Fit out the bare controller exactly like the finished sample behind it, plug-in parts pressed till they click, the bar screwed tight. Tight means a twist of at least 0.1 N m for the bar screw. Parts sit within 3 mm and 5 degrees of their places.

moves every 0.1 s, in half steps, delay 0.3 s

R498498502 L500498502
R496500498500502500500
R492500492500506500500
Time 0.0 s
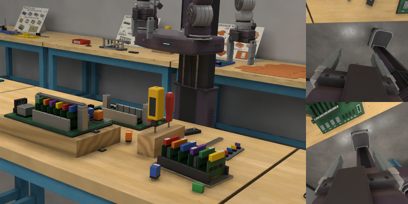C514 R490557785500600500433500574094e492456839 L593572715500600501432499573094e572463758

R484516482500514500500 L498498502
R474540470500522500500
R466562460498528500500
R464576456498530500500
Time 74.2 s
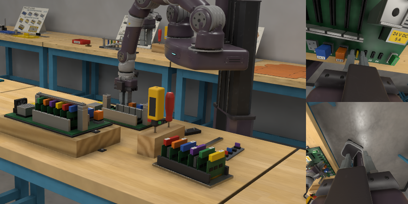C514 R495573843500600499559500581040e518464803 L475633748500600499419501558018e498511731

L502416480500504500500
L500408454500510500500
L500412428498516498500
L500422410498520498500
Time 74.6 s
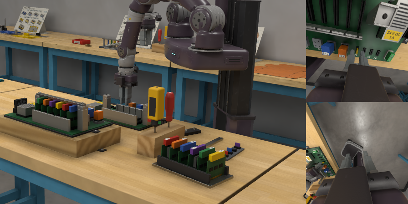C514 R494573843500600499559500581040e518464803 L475625747500600499419500558018e499504730

L502432402498522498500
L506438396498522500500
L510444394498524500500
L516450392498526498500
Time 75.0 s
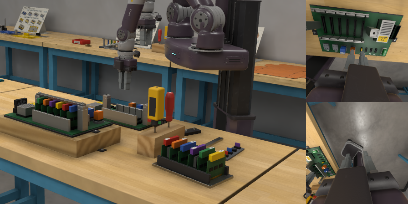C514 R495573843500600499559501581040e518464803 L475607734500600500426500567018e502487718

L520452390498526498500
L524456392498528500500
L528458392496528500500
L536462392496528498500
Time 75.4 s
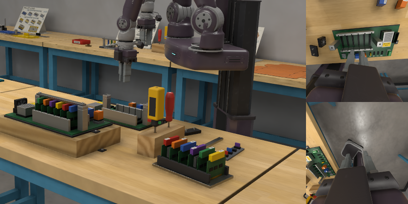C514 R495573843500600499559501581040e518464804 L477594712500600500439500579018e506474702

L542464392498530498500
L548466396498530498500
L554470398496530498500
L560474402496530500500
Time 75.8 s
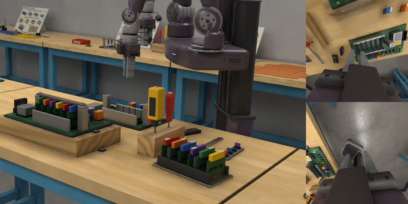C514 R495573843500600499559501581040e517464804 L483585689499600500456500590018e515466688

L566476404496532498500
L572478408496532498500
L578480412496530498500
L584484418496530498500
